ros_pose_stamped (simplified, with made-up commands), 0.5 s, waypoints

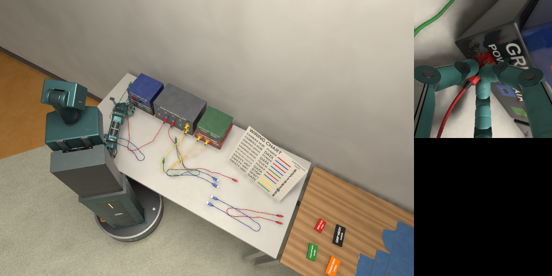R 516 -168 845, 62 -55 -56, -36 -84 42, 7, tips 0 -15 152, 4 2 147, -14 8 152. Base. Camera -630 -333 2449, 44 -17 -88, -21 -97 8
pose: {position: {x: 0.5157, y: -0.1677, z: 0.8452}, orientation: {x: 0.880, y: -0.085, z: 0.379, w: 0.274}}
gripper: {position: 0.0068}
thumb: {thumb_x: 0.0000, thumb_y: -0.0146, thumb_z: 0.1520}
index: {index_x: 0.0036, index_y: 0.0021, index_z: 0.1468}
middle: {middle_x: -0.0141, middle_y: 0.0081, middle_z: 0.1523}
base: {forward: 0.0000, left: 0.0000, turn_left: 0.000}

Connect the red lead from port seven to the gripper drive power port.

pose: {position: {x: 0.5158, y: -0.1683, z: 0.8450}, orientation: {x: 0.880, y: -0.085, z: 0.379, w: 0.273}}
gripper: {position: 0.0103}
thumb: {thumb_x: 0.0000, thumb_y: -0.0145, thumb_z: 0.1518}
index: {index_x: 0.0050, index_y: 0.0025, index_z: 0.1469}
middle: {middle_x: -0.0147, middle_y: 0.0089, middle_z: 0.1522}
base: {forward: 0.0006, left: 0.0000, turn_left: 0.000}
